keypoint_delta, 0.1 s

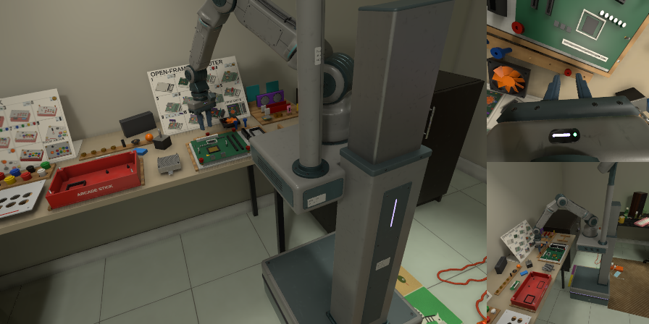R -213 486 1114, 0 100 0, -70 -1 -71, 30. Base. Camera 544, -6 52 85, 99 11 0

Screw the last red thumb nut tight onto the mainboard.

R501504498496499505501500500 B500500500
